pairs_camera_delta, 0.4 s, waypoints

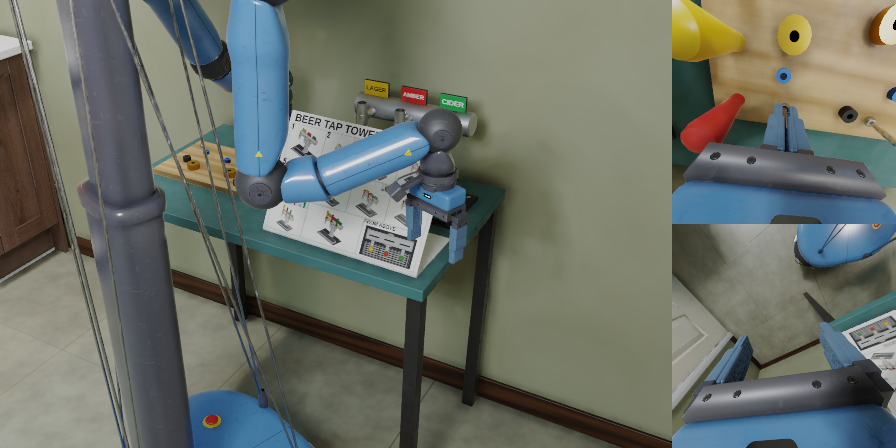R 180 36 1405, 2 86 50, -64 -37 67, 94. L -153 -193 2160, 0 87 50, -87 -25 43, 7. Base. Camera 969, -1 -86 -50

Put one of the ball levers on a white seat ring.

R: position x=+0 y=+0 z=+0 | L: position x=+0 y=-13 z=-7 rotation rx=+0.1 ry=+0.0 rz=+0.0 grip=-7 | base forward=+0 left=+0 turn_left=+0.0
